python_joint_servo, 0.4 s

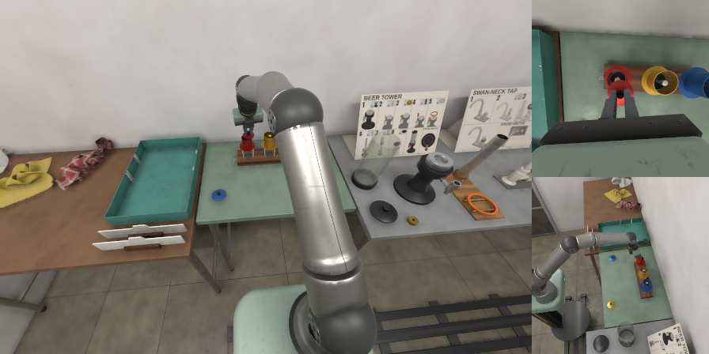R joints -11 45 3 68 -4 52 7, 721 151 189, 25 4 -97, 15 -99 0, 12. Torso joints 516. Base. Camera 10 143 724, 64 -6 -76, -9 -100 0
arm.servo_j([-0.195, 0.781, 0.050, 1.190, -0.066, 0.915, 0.114])
arm.gripper.move(0.012)
torso.move(0.516)
base.move(0.000, 0.000, 0.000)

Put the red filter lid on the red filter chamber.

arm.servo_j([-0.203, 0.855, 0.049, 1.072, -0.070, 0.950, 0.111])
arm.gripper.move(0.007)
